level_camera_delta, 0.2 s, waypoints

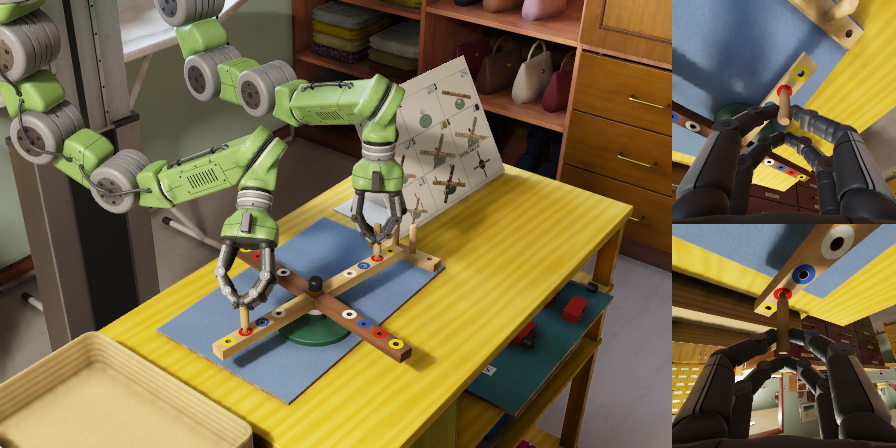R -147 842 1124, -9 70 -71, 99 0 -13, 8, tips 18 -13 146, 18 11 146, -18 4 145, -18 -5 145. L 80 849 1340, 0 99 -14, 99 -2 -13, 7, tips 18 12 145, 18 -11 145, -18 -3 145, -18 6 145. Base. Camera 987, 0 53 85, 100 -1 0

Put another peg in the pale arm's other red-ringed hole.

R501509500500500500492t500526485i500464476m500465475r500534476 L500508500500500500493t500475486i500537477m500535474r500465475 B500500500
